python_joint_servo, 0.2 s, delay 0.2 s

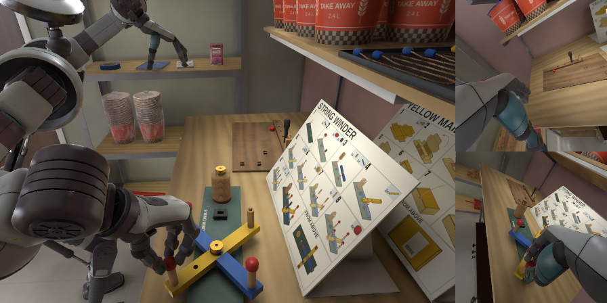R joints -29 53 85 101 104 -88 -48, 302 -773 1009, 1 -1 -100, 91 42 1, 10, tips 21 41 152, 35 70 154, 9 74 153. L joints 147 38 -81 134 86 -97 96, 508 17 1203, 0 0 -100, -100 0 0, 119, tips 21 14 152, 30 -130 154, 6 -130 154. Torso joints 400. Camera 270 -1134 1406, 35 81 -47, 91 -41 -2
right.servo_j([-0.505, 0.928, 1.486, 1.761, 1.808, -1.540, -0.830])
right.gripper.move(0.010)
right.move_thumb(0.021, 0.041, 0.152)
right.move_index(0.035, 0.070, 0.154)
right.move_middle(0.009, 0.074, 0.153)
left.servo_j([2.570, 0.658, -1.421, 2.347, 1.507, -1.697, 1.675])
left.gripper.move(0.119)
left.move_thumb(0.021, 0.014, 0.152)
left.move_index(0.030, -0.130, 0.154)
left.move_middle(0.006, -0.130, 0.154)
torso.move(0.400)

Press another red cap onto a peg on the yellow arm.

right.servo_j([-0.503, 0.924, 1.464, 1.755, 1.802, -1.530, -0.841])
right.gripper.move(0.000)
right.move_thumb(0.026, 0.075, 0.138)
right.move_index(0.031, 0.054, 0.147)
right.move_middle(0.008, 0.060, 0.147)
left.servo_j([2.571, 0.651, -1.423, 2.342, 1.506, -1.698, 1.676])
